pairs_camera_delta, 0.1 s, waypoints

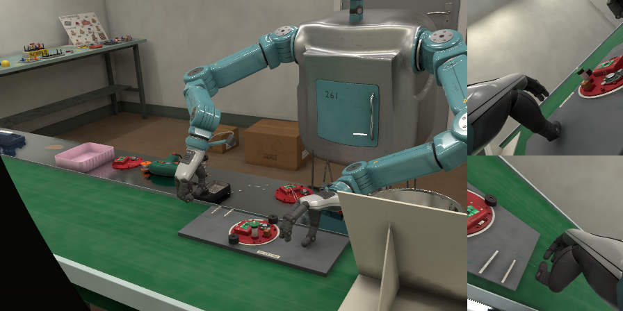R -106 118 1297, 14 89 44, -65 42 -64, 1, tips 18 35 106, 18 59 108, 6 43 74. L 142 190 1096, -44 90 -6, 65 37 67, 59, tips 16 -9 121, 24 -84 125, 7 -84 126. Base. Camera 624, -6 -93 -36

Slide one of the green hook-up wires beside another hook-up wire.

R: position x=+3 y=+6 z=-1 rotation rx=+1.0 ry=+1.2 rz=-0.1 grip=+1 thumb thumb_x=+0 thumb_y=+0 thumb_z=+0 index index_x=+1 index_y=-1 index_z=+0 middle middle_x=+0 middle_y=+0 middle_z=-1 | L: position x=+2 y=+7 z=+3 rotation rx=-0.1 ry=+0.1 rz=-0.3 grip=+13 thumb thumb_x=-1 thumb_y=+13 thumb_z=-1 index index_x=+0 index_y=-1 index_z=+0 | base forward=+0 left=+0 turn_left=+0.0
